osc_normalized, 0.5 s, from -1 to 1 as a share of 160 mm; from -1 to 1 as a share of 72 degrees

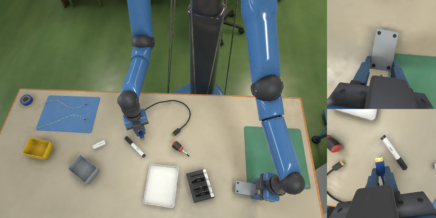R 506 -57 89, 9 9 -99, 69 -73 0, 19. L 519 476 22, 5 -30 -95, -96 -27 4, 50. Base. Camera 830 332 1100, -40 -30 -87, -44 89 -10

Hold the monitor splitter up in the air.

[0.000, 0.000, 0.000, 0.000, 0.000, 0.000, 1.00, -0.234, -0.032, 0.242, 0.247, 0.092, 0.022, 0.15, 0.000, 0.000, 0.000]
